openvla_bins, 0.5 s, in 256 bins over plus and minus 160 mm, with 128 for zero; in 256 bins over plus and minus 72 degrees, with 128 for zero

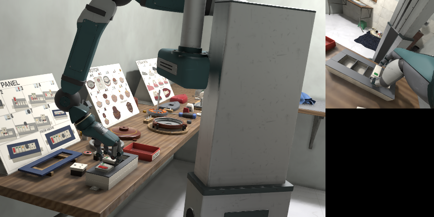R -170 164 1198, 2 87 50, 92 17 -34, 26, tips 15 18 125, 16 73 125, 7 45 63. Base. Camera 504, 10 -97 -22

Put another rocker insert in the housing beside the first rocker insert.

128 133 129 128 128 128 28 128 128 128 128 128 128 128 128 128 128 128 128
